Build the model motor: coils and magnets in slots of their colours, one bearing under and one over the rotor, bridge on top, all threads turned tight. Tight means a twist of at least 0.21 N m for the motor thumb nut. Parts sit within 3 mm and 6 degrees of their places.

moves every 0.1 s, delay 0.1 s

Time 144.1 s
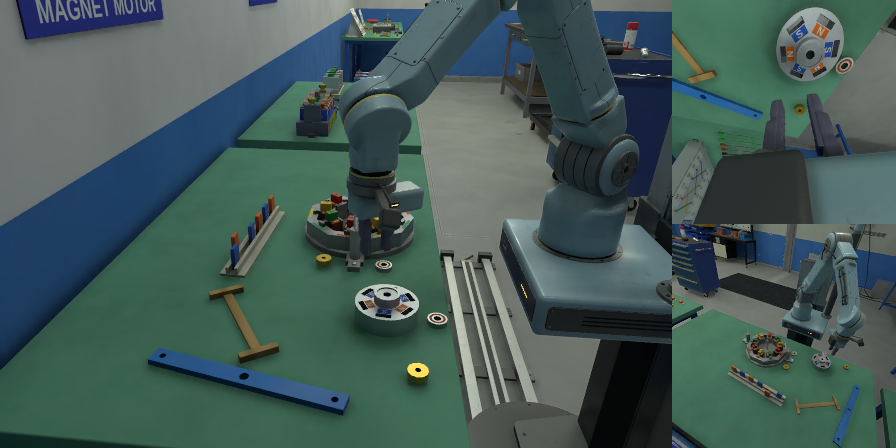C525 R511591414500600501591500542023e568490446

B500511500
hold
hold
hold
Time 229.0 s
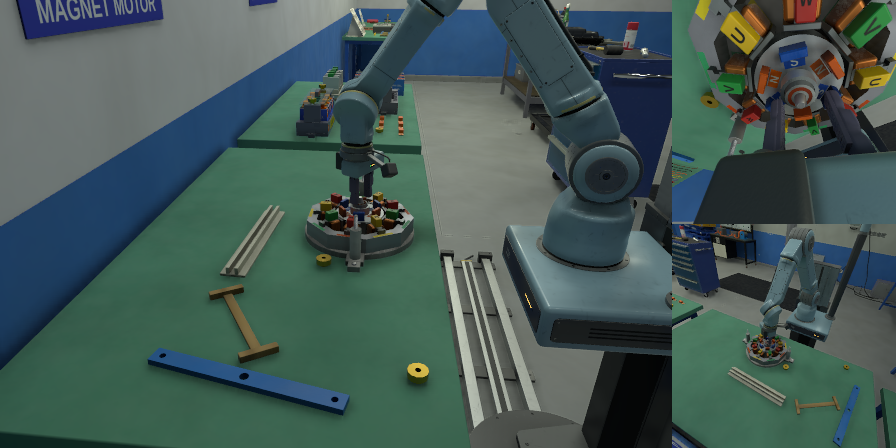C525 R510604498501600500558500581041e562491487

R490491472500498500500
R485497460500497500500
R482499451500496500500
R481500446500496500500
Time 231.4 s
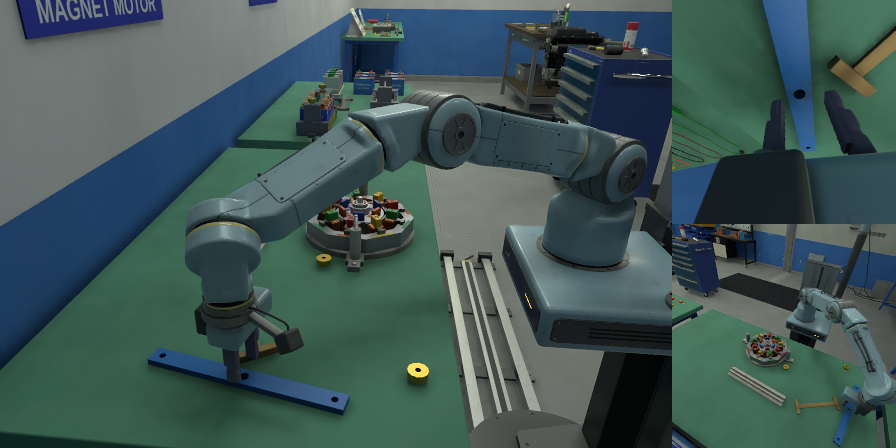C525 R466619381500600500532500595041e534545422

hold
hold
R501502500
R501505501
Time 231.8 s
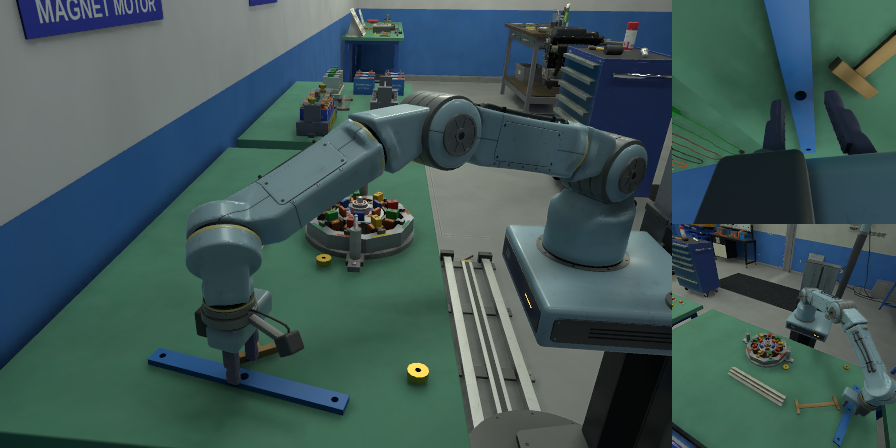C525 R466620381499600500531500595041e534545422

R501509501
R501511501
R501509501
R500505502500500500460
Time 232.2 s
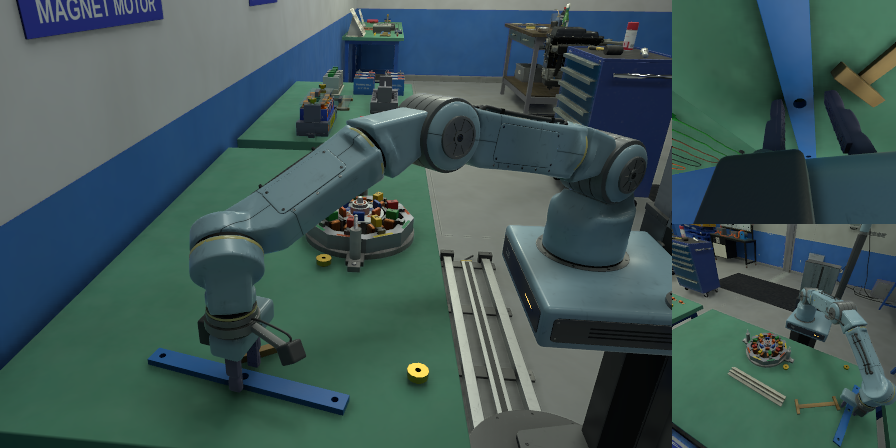C525 R466624381499600500531500595041e533546422

hold
hold
hold
hold
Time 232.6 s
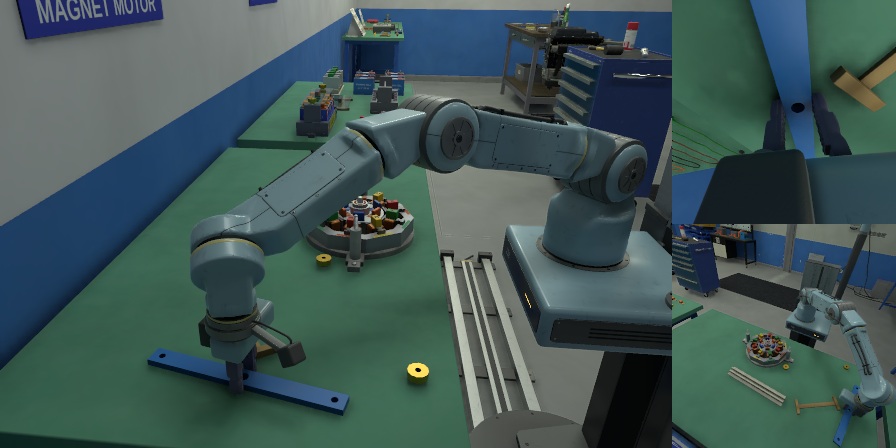C525 R466625382499600500531500595028e533546422

hold
hold
R500497500
R501493501500501500500
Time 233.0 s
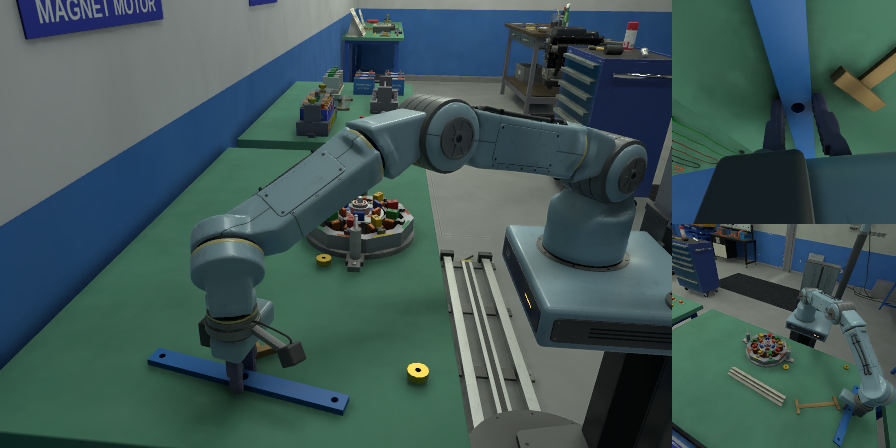C525 R466625382499600500531500595028e533546422

R502482505500502500500
R503471511500504500500
R507460523500507500500
R512456536500511499500e512447528
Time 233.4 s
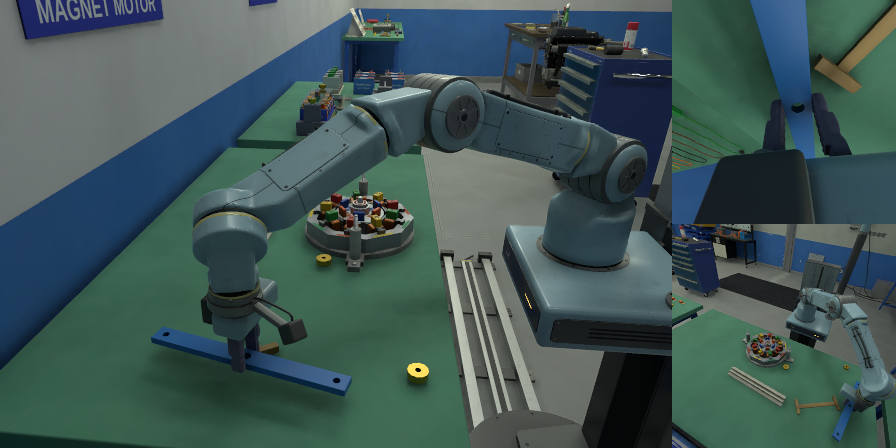C525 R468615385499600500536501593028e534539424

R516456547500515499500
R518461553500517499500
R519471555500517500500
R519481556500518500500
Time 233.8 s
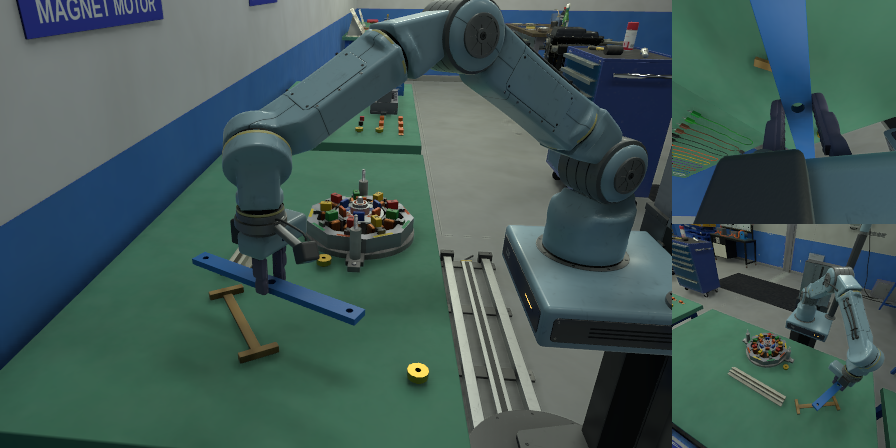C525 R475598406499600499556501583028e542516437

R519491556501518499500
R519497556501518499500
R519499556500518499500
R519499556500518499500
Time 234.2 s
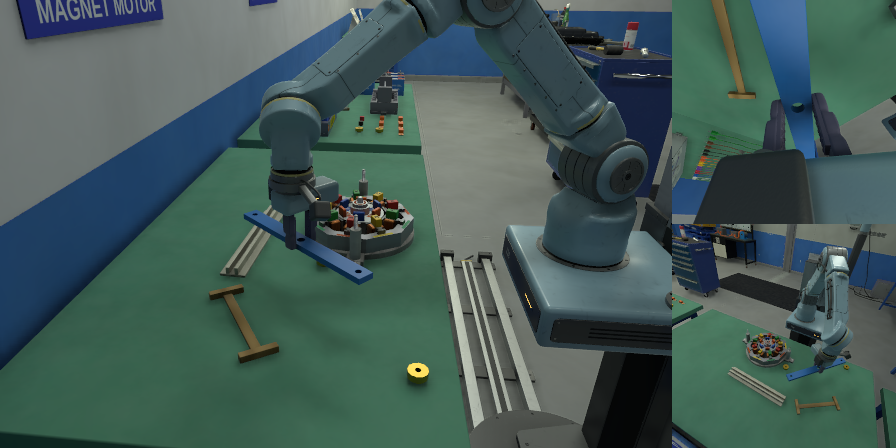C525 R484594431500600500577500564028e550501449

R519500555500517499500
R519500555501517500500
R519499556501518500500
R519499555500518499500
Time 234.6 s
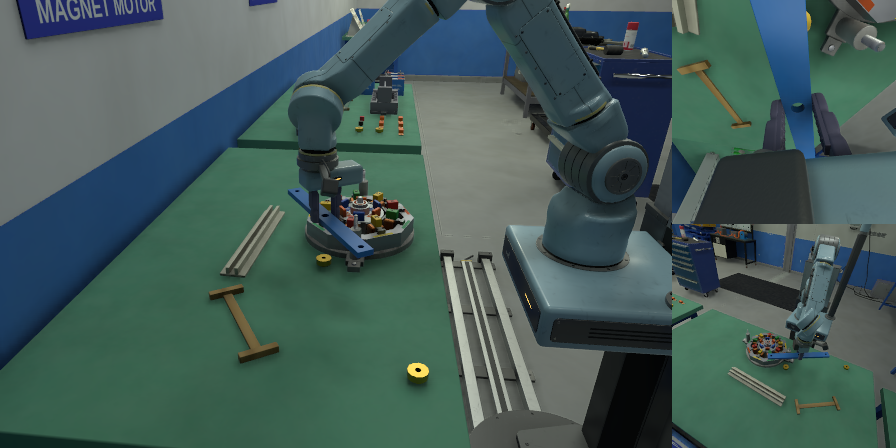C525 R492594455500600500591500542028e557494459

R519499556500518499500
R519499554500517500500
R519499554500517500500
R518500554500517499500
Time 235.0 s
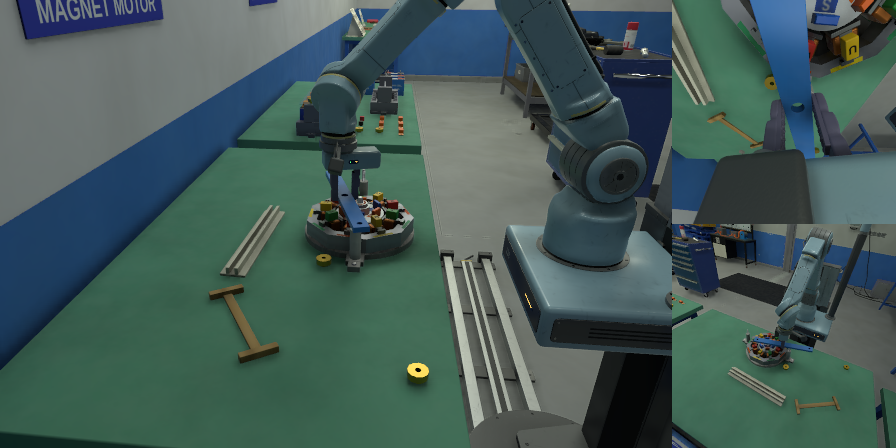C525 R501594479500600500599500515028e562489468

R516499548501515499500
R514499539501513500500
R510502527500509500500
R506504517500505500500
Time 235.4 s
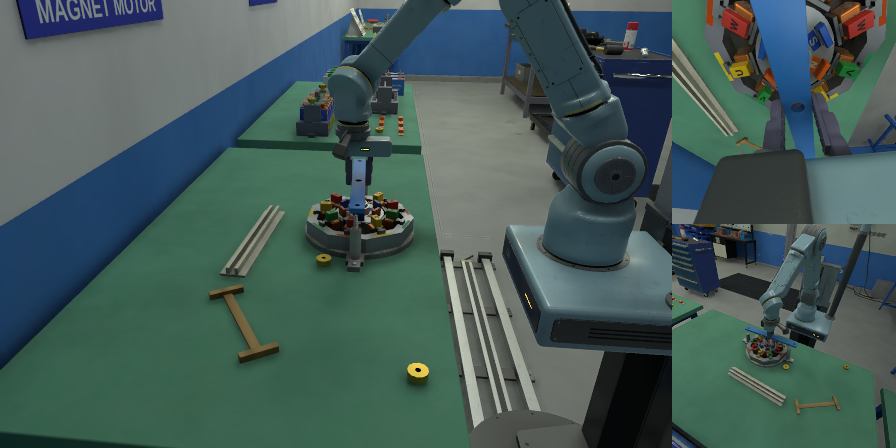C525 R508594499500600500600500493028e564488475

R502505508e498502507
R501504502500501500500
R500503500
hold
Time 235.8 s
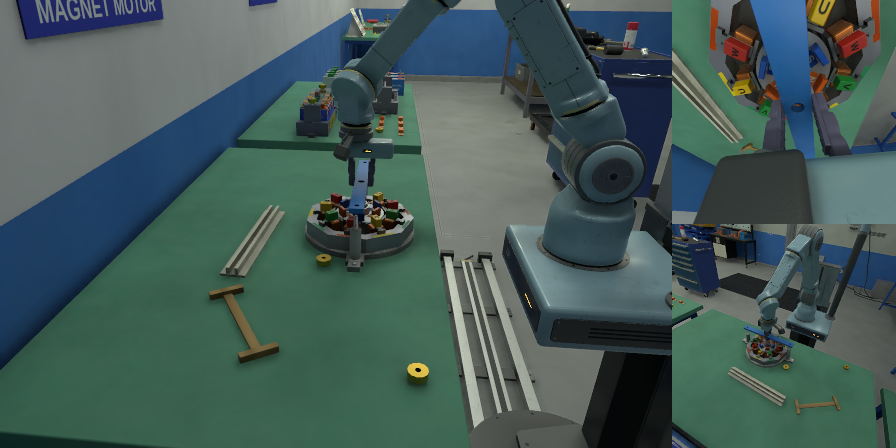C525 R509596502500600500599500490028e564488478

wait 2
R500500500
R500502501
R500503501
R500504500
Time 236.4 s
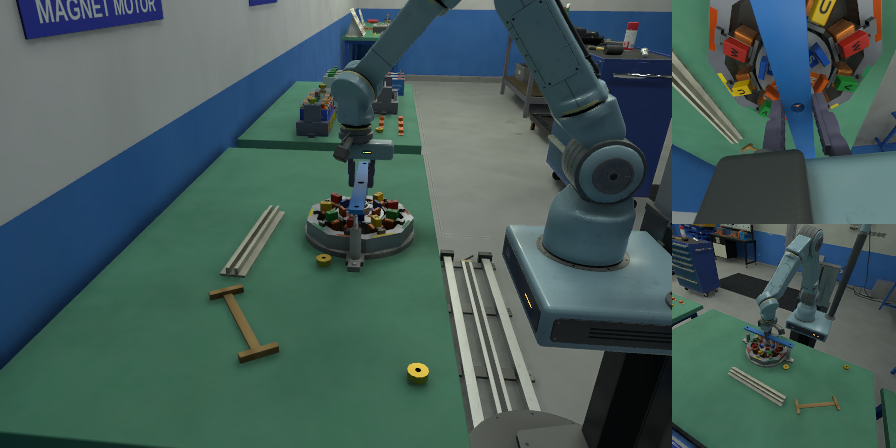C525 R509597502500600500600500490028e563489479

R500505500
R500505500
R500505500
R500505500
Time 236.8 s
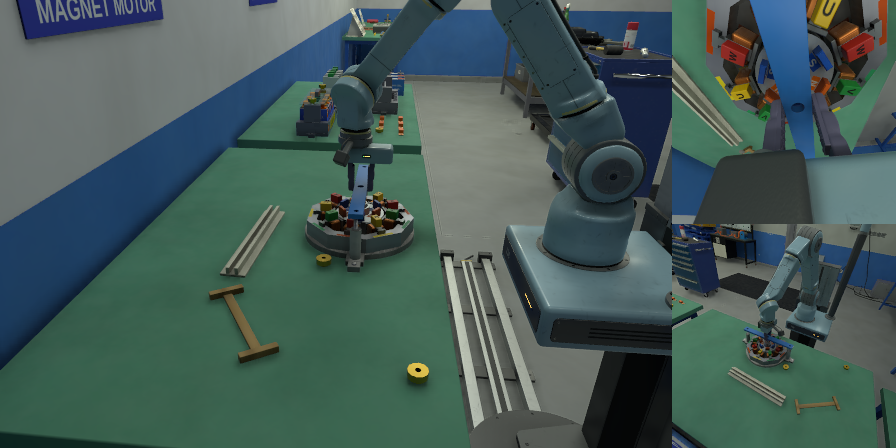C525 R509599502500600500600500490028e562490479

R500505500
R501505500
R501505500
R500505500
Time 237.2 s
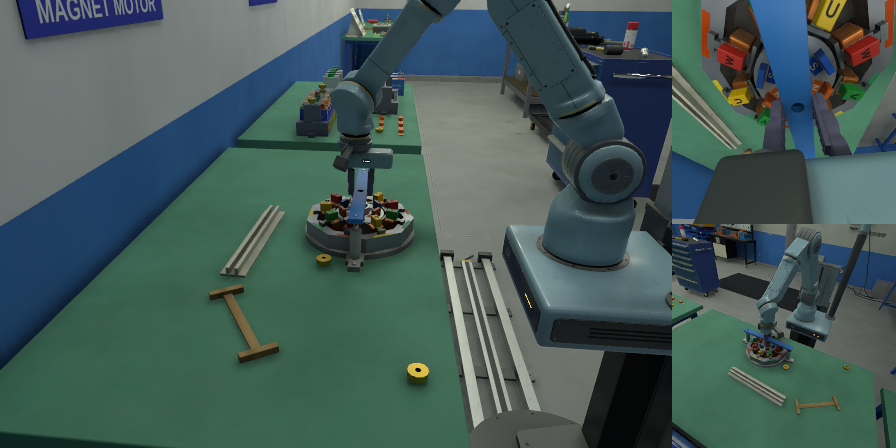C525 R509602502500600500600500490028e560491479

R500505500
R500505500
R500505500
R500505500
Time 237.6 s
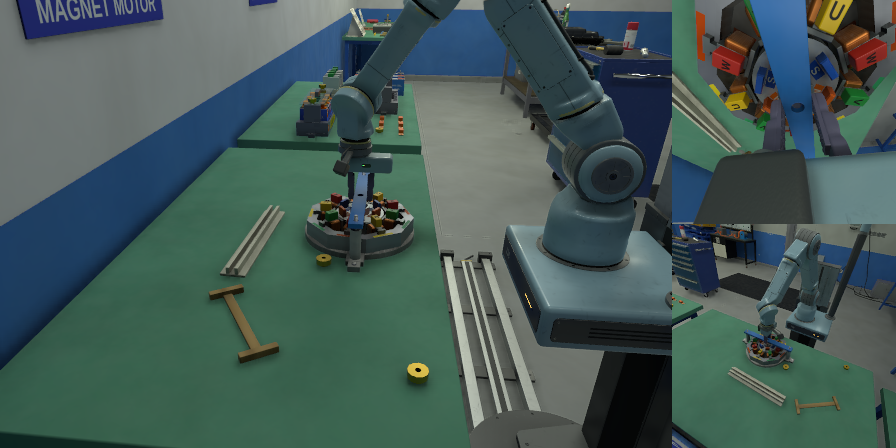C525 R509604502500600500600500490028e559492480

hold
hold
hold
R500501500500500500510
R500501500500500500509
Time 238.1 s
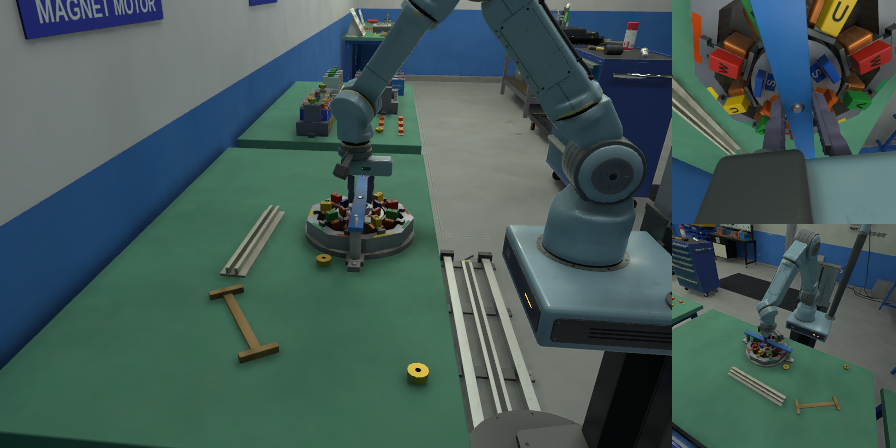C525 R509606502500600500600500490028e558493480

hold
hold
R500498500
R499495500
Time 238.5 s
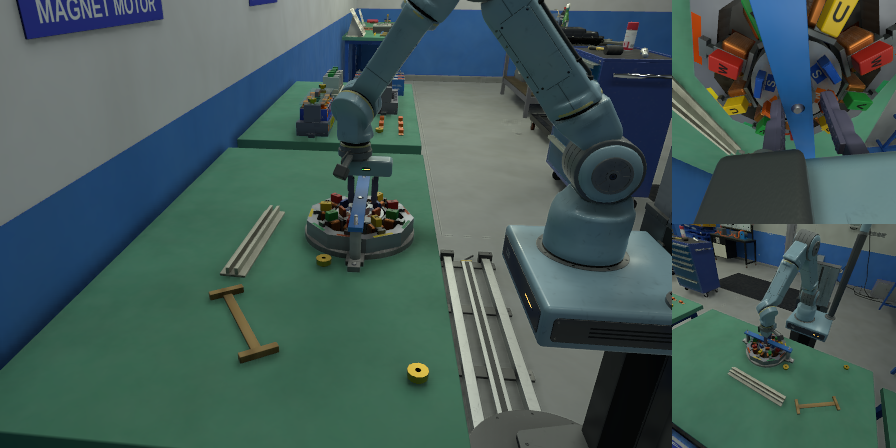C525 R509606502500600500600500490037e558493480

R498489498500498500500
R497481495500494500500
R496479489500488500503
R494486480500477500500
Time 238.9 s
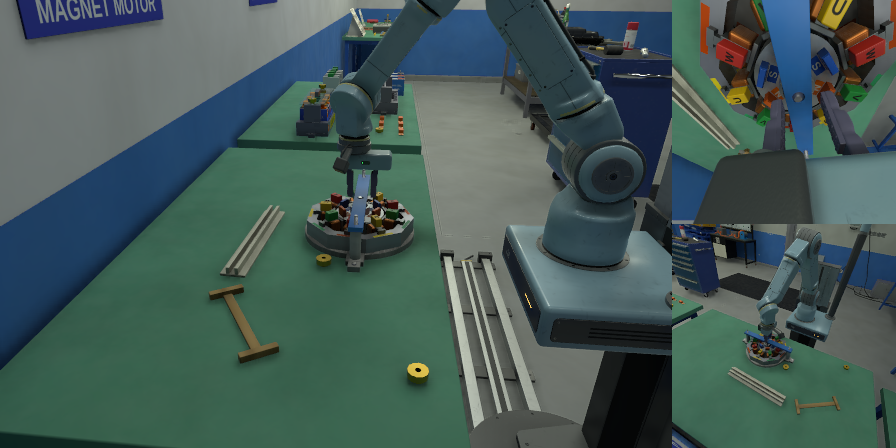C525 R508601501500600500600500494037e561491479

R491494472500467500500
R489498468500461500500
R487499465500458500500
R486500464500457500500
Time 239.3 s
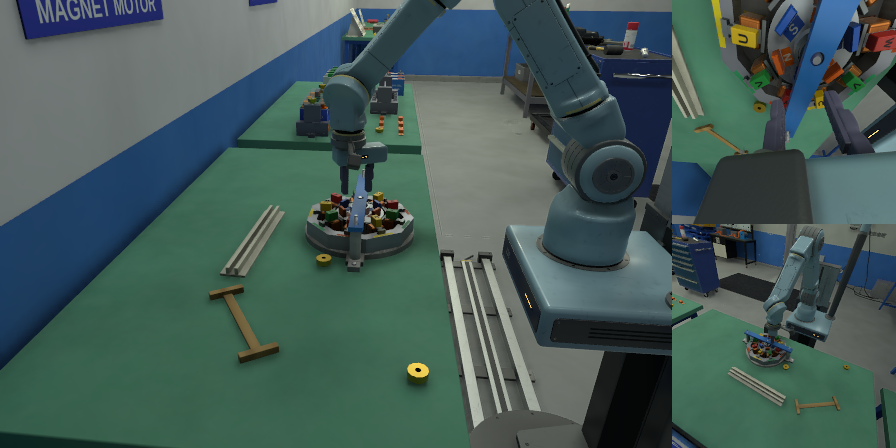C525 R504597490500600500592500539040e562489477

R486502463500457500500
R487504463500456500500
R487510466500458500500
R489521470500463500500
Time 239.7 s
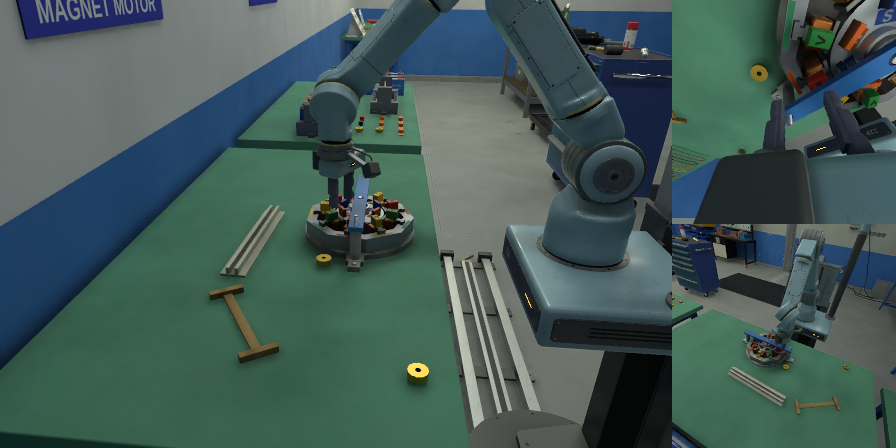C525 R498598474501600500548500588040e559491475

R491530475500470500500
R494533482500479500500
R496531489500488501500
R498525495500495501500
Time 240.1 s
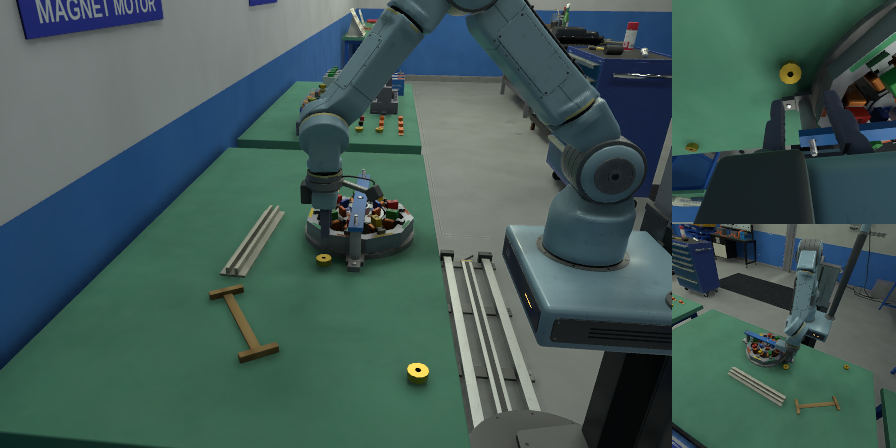C525 R494609463501600501503499600040e549499473

R500517499
R500509501
R500504500
hold
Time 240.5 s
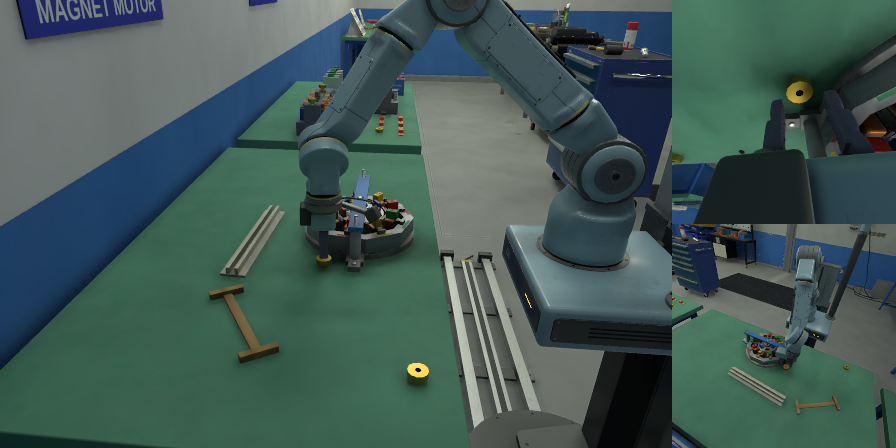C525 R493618462500600501498499600040e545504473

hold
hold
R500503501
R500506501
R500511501
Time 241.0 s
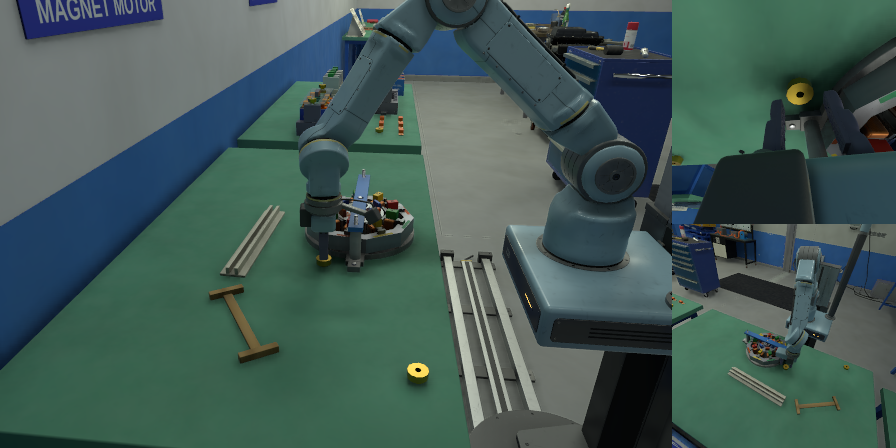C525 R493618462500600501498499600040e545504472

R501513501
R500511502
R500506502500500500460
hold
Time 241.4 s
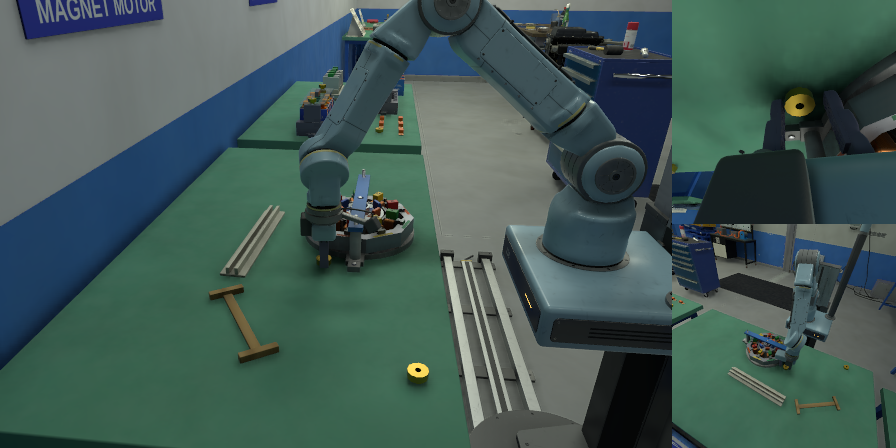C525 R494623462500600501498499600040e542507472

hold
hold
hold
hold
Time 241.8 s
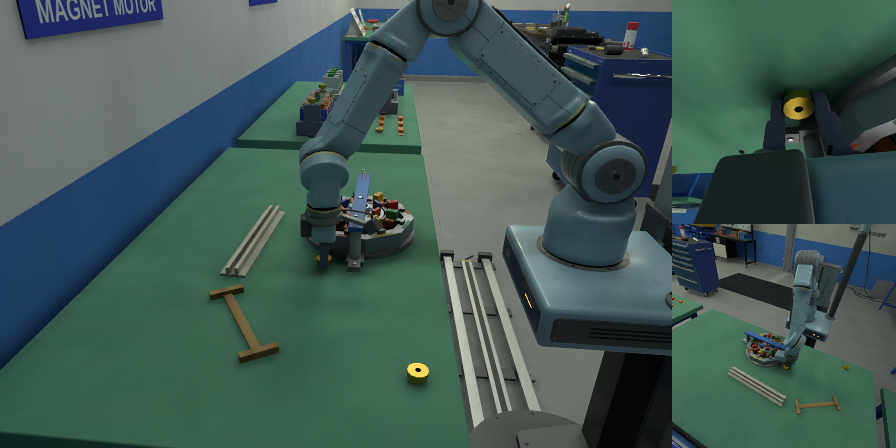C525 R494624463500600501498499600029e542507473

hold
R500497500
R500492500
R500481500500499500500
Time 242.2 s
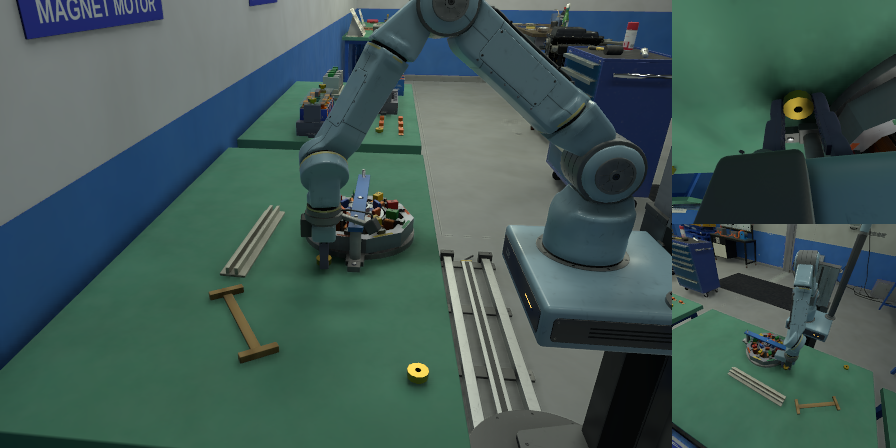C525 R494623463500600501498499600028e542507473

R500470502500498500500e516484509
R503461509500493500500e522479514
R506456518499486500500
R510457530499476500500
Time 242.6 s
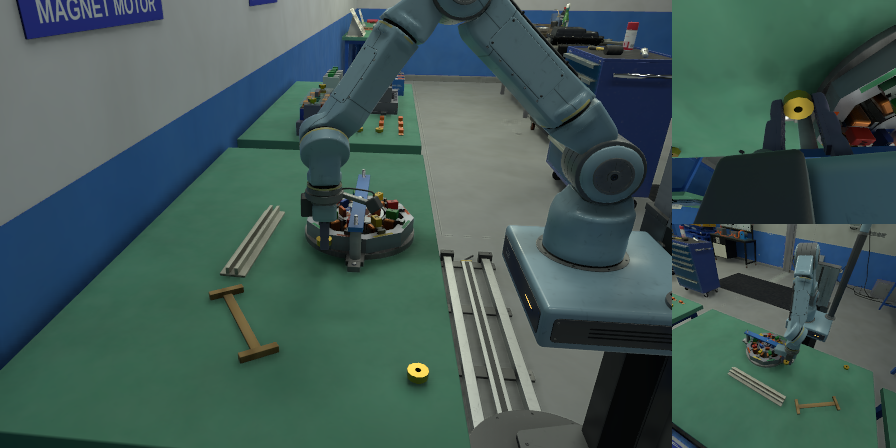C525 R494611464500600501493499600028e549500476

R514462542500467499500
R516474549500462499500
R516486550500459500500
R517494551500458500500
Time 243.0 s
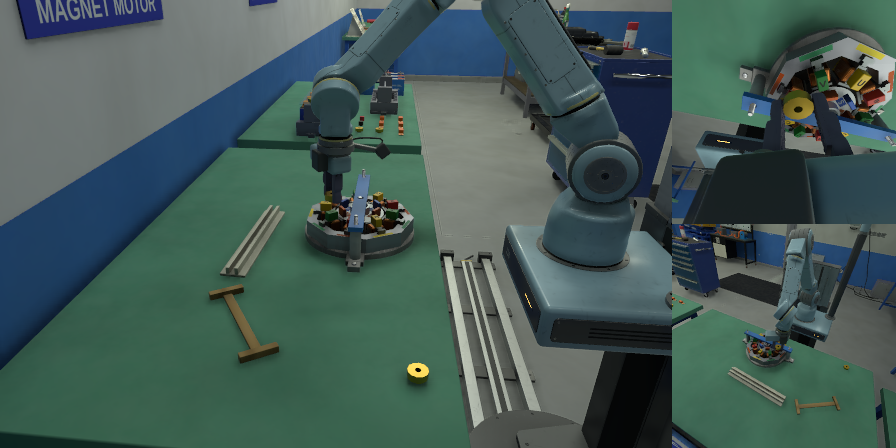C525 R500595481501600500450500587028e562491488

R517498551500459500500
R516500550500460500500
R517501552500459500500
R518500551499459500500
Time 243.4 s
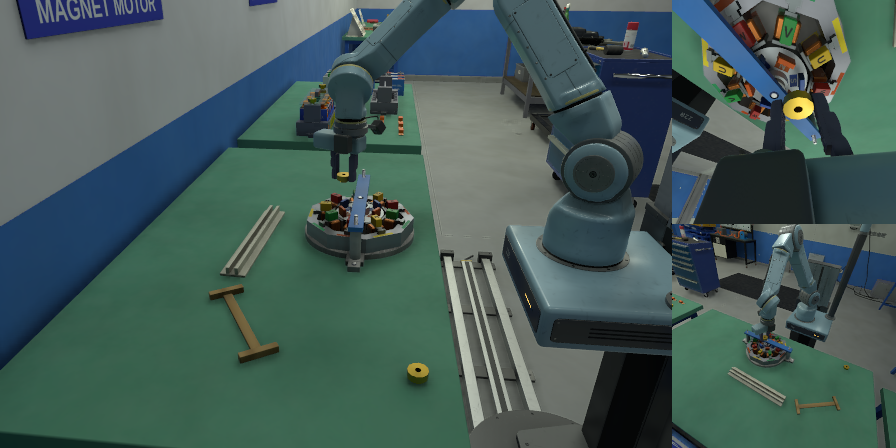C525 R507593503501600500409500541028e571491503

R517500549499459500500
R515500547500461501500
R514500543500465501500
R511502534500473500500
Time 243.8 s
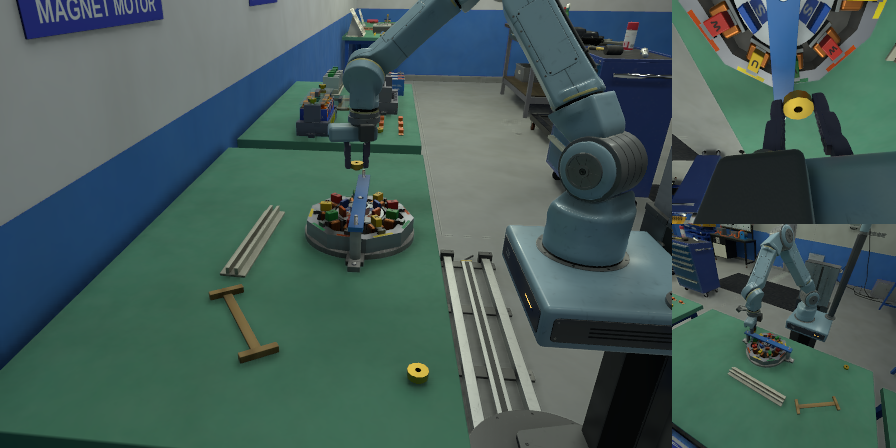C525 R515593525500600500402500481028e580493517

R507505522500482500500
R503507511500490500500
R501506504
R500504501
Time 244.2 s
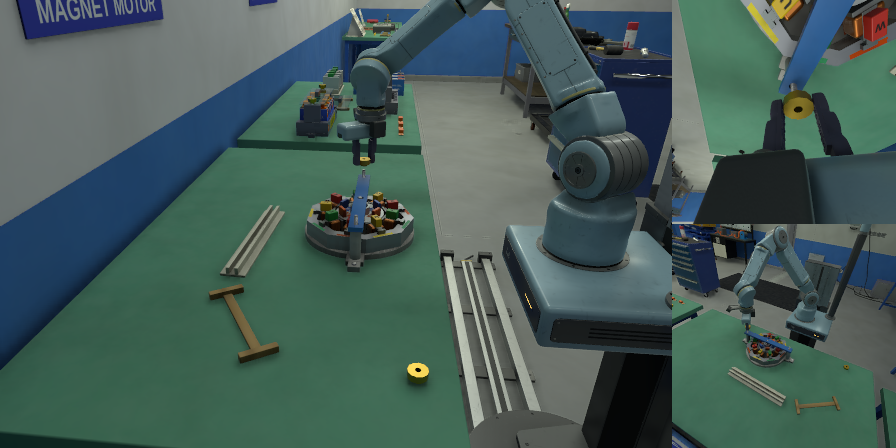C525 R519595536500600499412500453028e584496524

hold
hold
R500500499500499500500
R500501500
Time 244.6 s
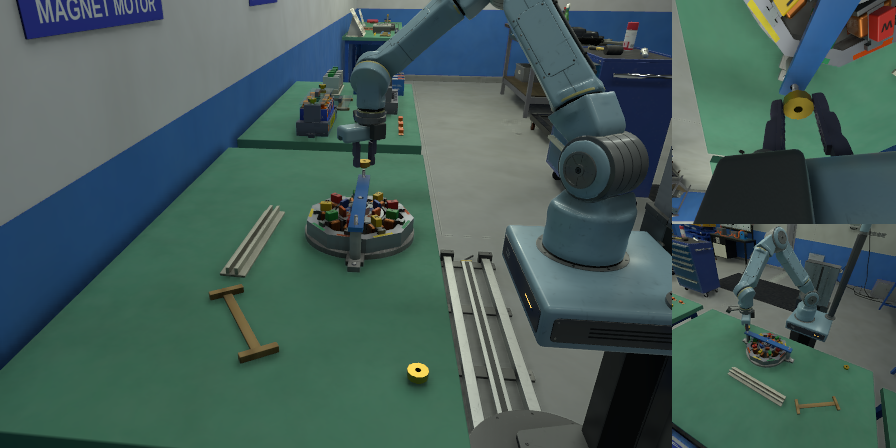C525 R519596536500600500412500452028e583496525

R500502501
R500503501
R500505500
R500506500
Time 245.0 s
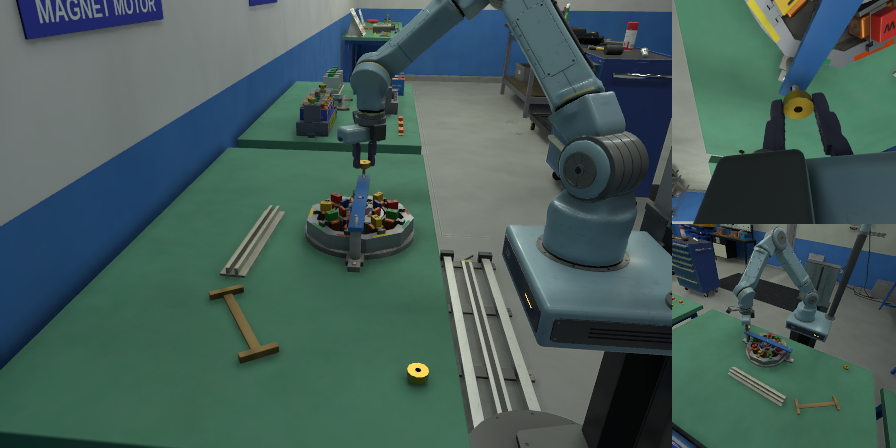C525 R519597536500600500412500452028e583497525

R500505500
R500505499
R500505499
R500505500
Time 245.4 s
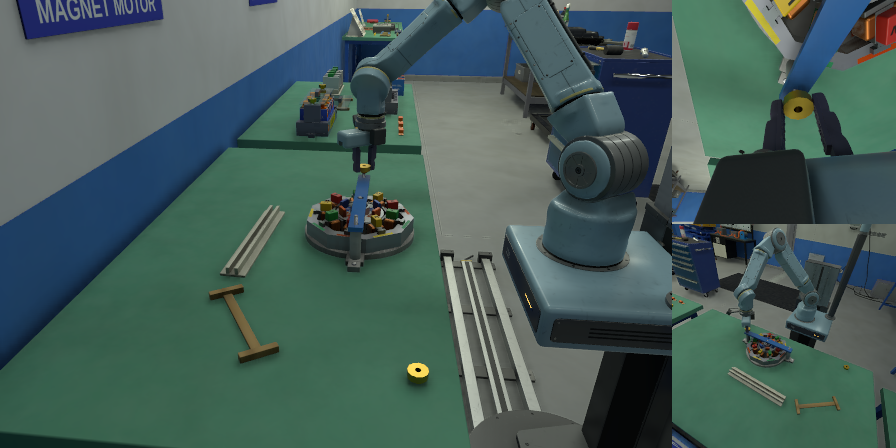C525 R519600536500600500412500452028e582498526

R500504500
hold
hold
R501501498500514500500
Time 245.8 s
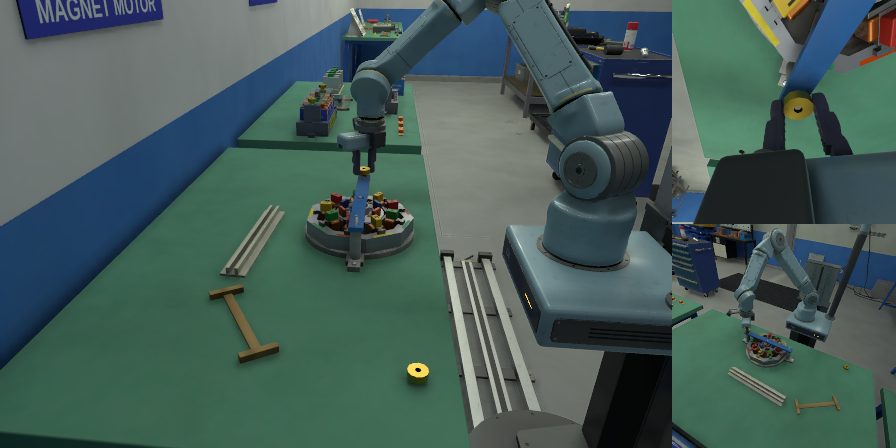C525 R519601536500600500412500452028e581498526

R502500496500530500500
R502500494500543500500
R501500493500550500500e493493485
R500500493500554499500e491494484
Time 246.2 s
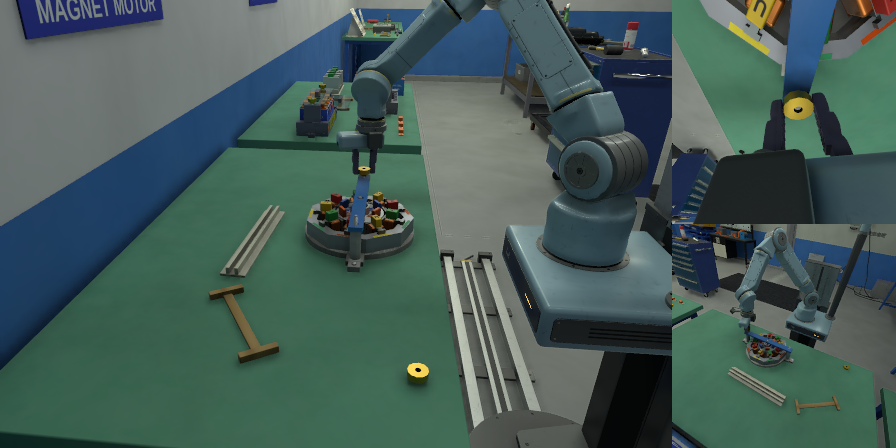C525 R519601535500600500401500489028e580496522

R498500493500555499500e490494482
R497500494500555500500
R496500494500555500500
R495500496500556499500
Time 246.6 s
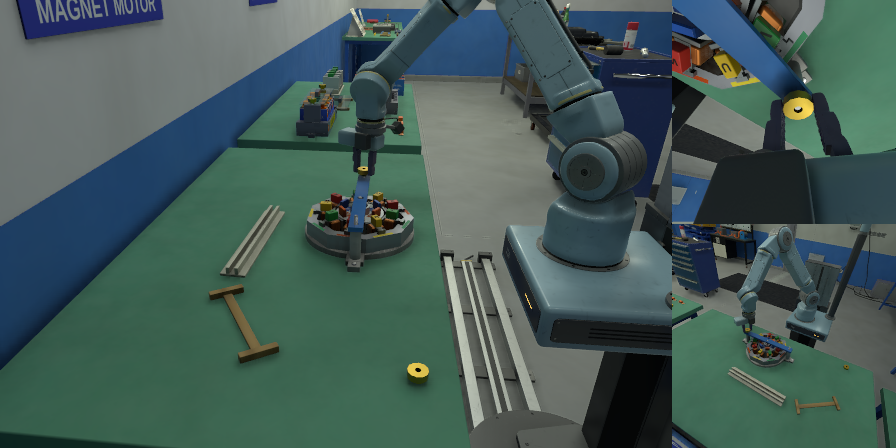C525 R518601532500600500425500566028e576494515

R494500497500556499500
R494500498500557500500
R493500500500557500500
R494500501500556499500
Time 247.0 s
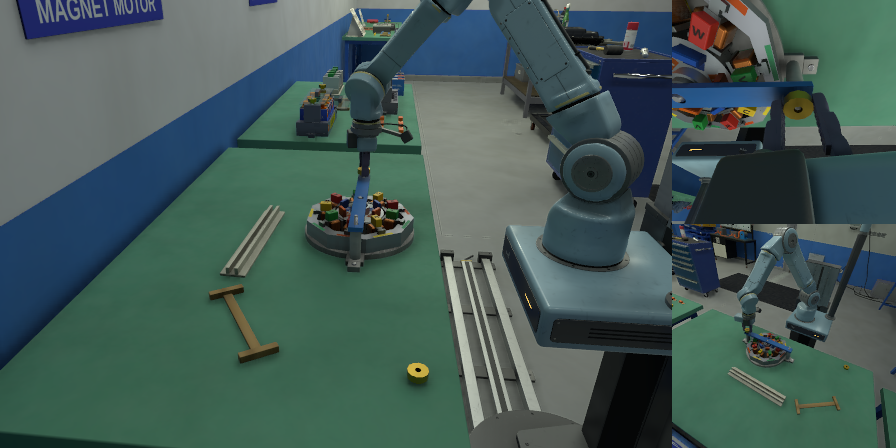C525 R516601531500600500500500600028e570493507

R494500503500557500500
R495500504500557500500
R496500505500556500500
R498500506500556500500
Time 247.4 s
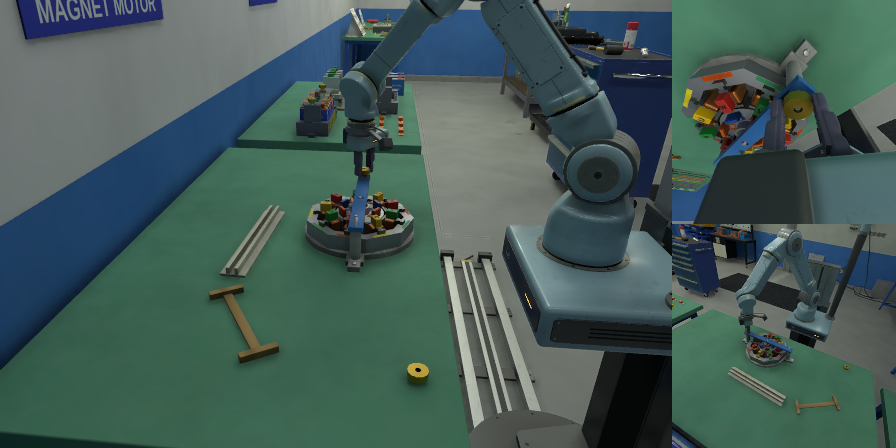C525 R513601532500600500577499564028e564494500

R499500507500556500500
R501500507500556500500e490504490
R502500507500556500500
R504500506500556500500
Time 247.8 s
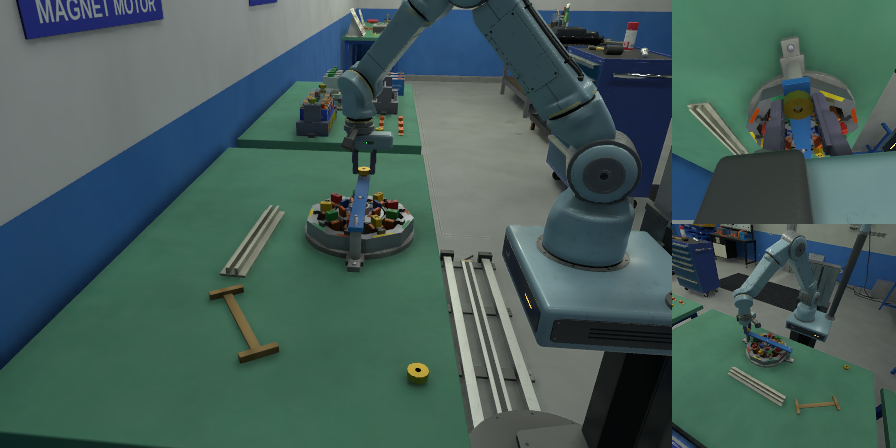C525 R512601535501600500599499484028e559496495

R505500505500556500500
R506500504500556500500
R507500503500556500500
R507500502500556500500
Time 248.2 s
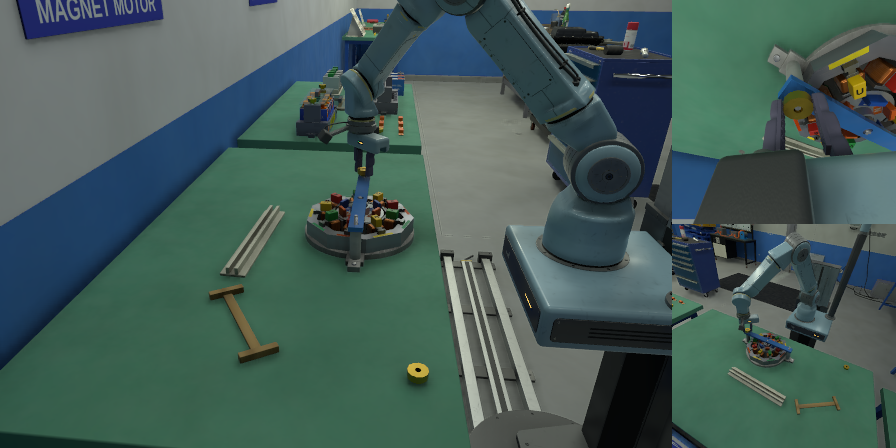C525 R514602537501600500553500415028e554498488

R508500501500557500500
R508500499500556500500
R507500497500556500500
R507500496500557500500e488510479
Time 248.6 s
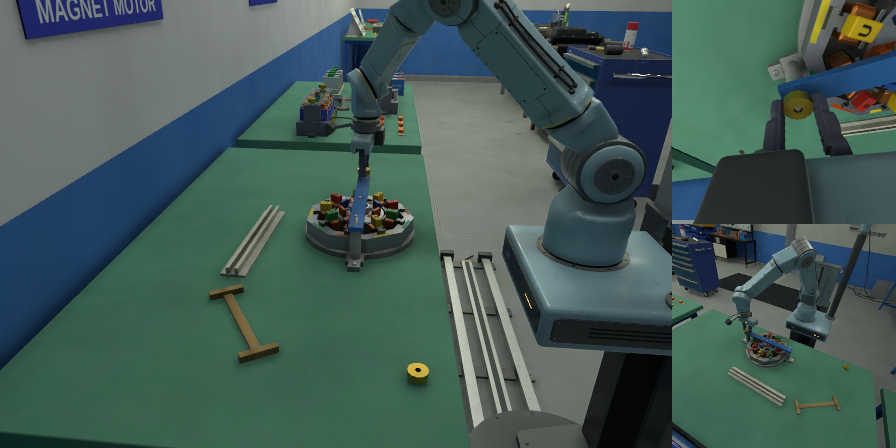C525 R517602538501600500480500402028e549501480

R506500495500555500500e488511479
R504499495500547500500
R503500496500538500500e485517478
R502499497500524500500e487515483
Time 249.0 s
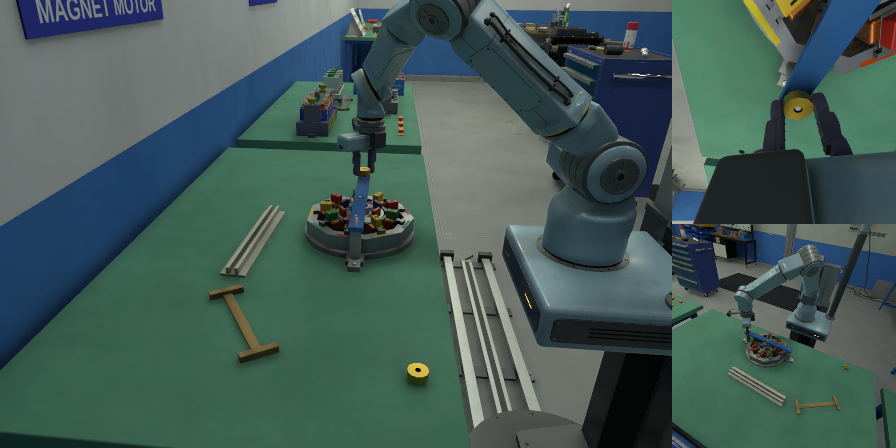C525 R519602536501600500414501449028e543506471

hold
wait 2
R500500500500500500500
hold
hold
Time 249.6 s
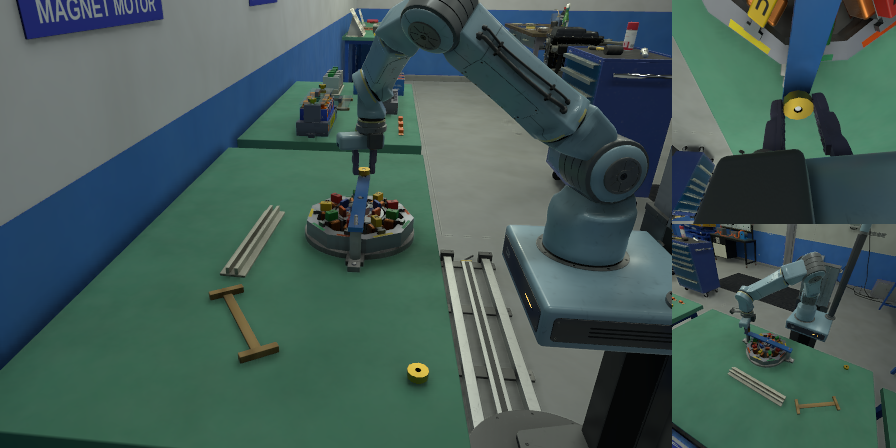C525 R519602535501600500403501477028e540510467

hold
R500500500500500500510
R500500500500500500509
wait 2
R500500500500497500500
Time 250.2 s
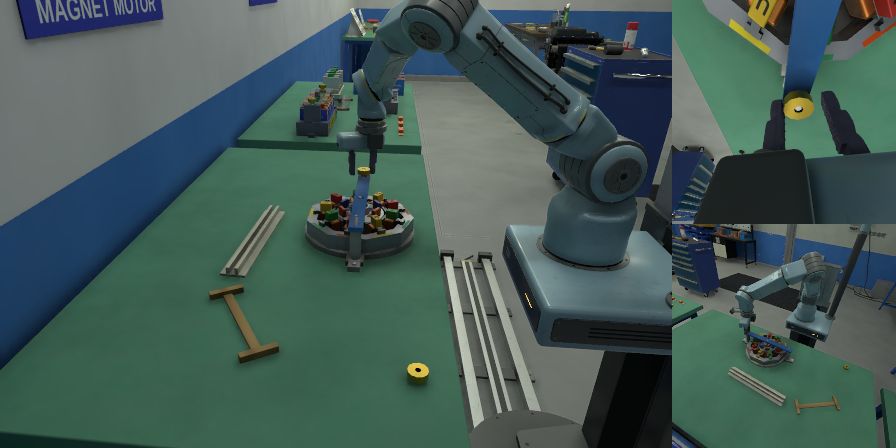C525 R519602535501600500403501477037e540510467

R502500502500489500500
R502499504500477500500
R499499506500461500500
R496500507500449500500
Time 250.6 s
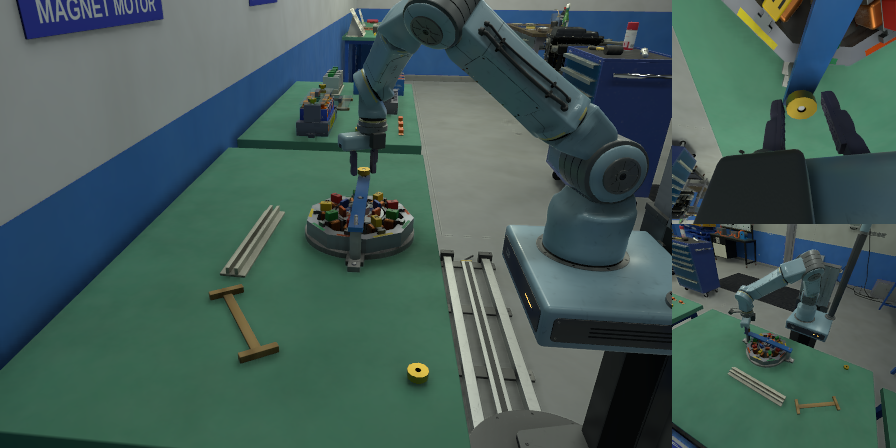C525 R520601536501600500409501459037e541508469

R494500506500444500500
R493500504500442500500
R491500502500441500500
R491500501500442500500
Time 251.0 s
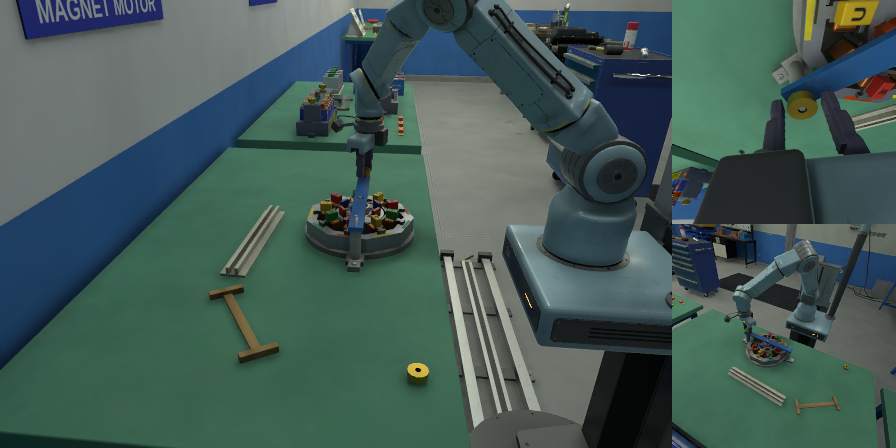C525 R518601538501600501468501405037e547502479

R491500499500443500500
R491500497500442499500
R493500494500443499500
R494500493499442500500
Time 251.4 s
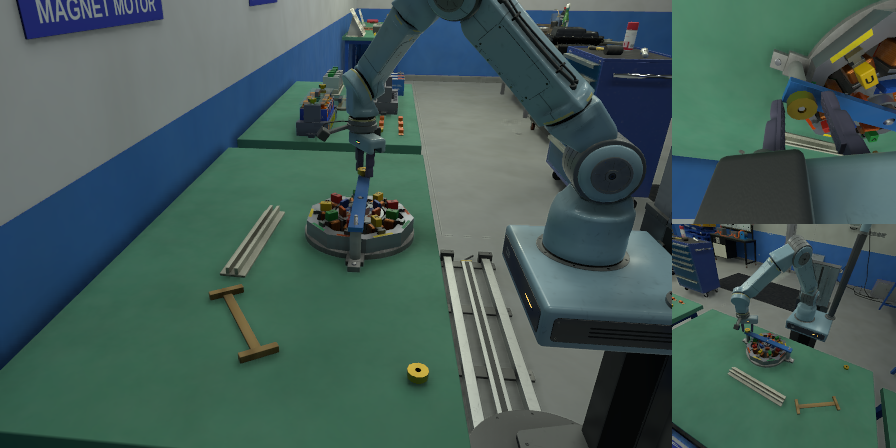C525 R514602538501600501553500415037e552499487

R496500493499443500500
R497500492500443500500
R499500490500442500500
R501500491500442500500
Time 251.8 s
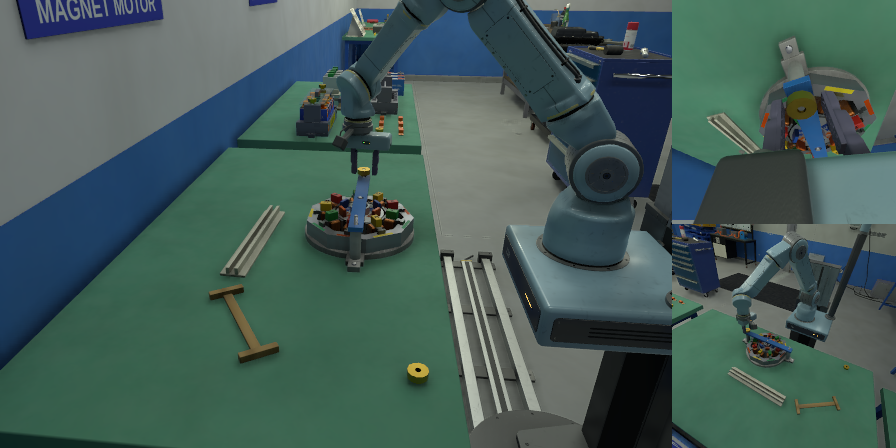C525 R512602535501600500599499487037e557496493

R503500492500442500500
R505500492500442500500e515495517
R507500494500443500500
R508500496500443500500
